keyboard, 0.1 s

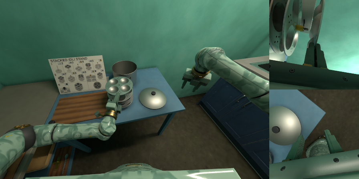R 318 382 368, 10 98 14, 88 -2 -48, 50. L -105 436 356, 14 0 99, 1 -100 0, 3. Base. Head -2 47. Camera 624, 0 73 68, 100 0 0

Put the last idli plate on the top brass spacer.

L> d1 f4 s1 q1 x3
